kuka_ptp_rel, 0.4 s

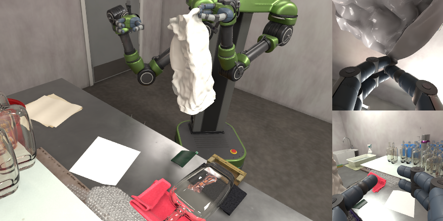R joints 83 43 119 118 -99 74, 361 -590 1140, 100 -6 0, -6 -100 0, 30, tips 0 -24 145, 12 23 147, -12 23 146. L joints -59 62 101 -41 -85 -71, 513 -345 1238, 54 -84 0, 82 53 -19, 0, tips 0 4 146, 12 -4 147, -12 -2 147. Torso joints 335. Camera 1350 -570 1403, -83 13 -55, 11 99 7

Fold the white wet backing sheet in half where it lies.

R: PTP_REL {A1 -0.01, A2 0.05, A3 0.00, A4 0.00, A5 0.03, A6 0.04}
L: PTP_REL {A1 0.87, A2 3.37, A3 -10.91, A4 3.05, A5 7.30, A6 2.94}
